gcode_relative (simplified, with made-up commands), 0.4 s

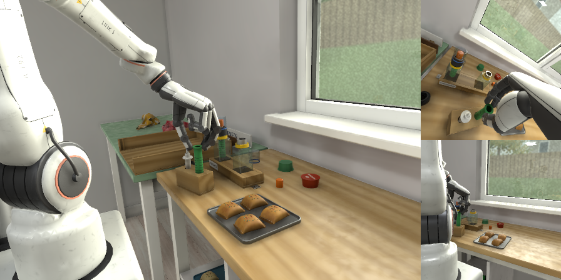R 430 224 970, 1 0 -100, 94 -35 1, 24, tips 21 45 177, 34 88 178, 9 91 178, -14 58 86, -30 57 78. Base. Camera 128 -556 1192, 39 88 -25, 90 -42 -7

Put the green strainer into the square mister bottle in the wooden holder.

G91 G1 X23.6 Y-0.9 Z83.4 A0.1 B-0.3 C0.0 S8.0
M100 (thumb) 0.2 2.1 -1.0
M100 (index) -0.3 -1.0 -1.0
M100 (middle) -0.9 -2.5 -0.7
M100 (ring) -0.8 0.7 -3.7
M100 (little) -1.3 1.5 -4.1
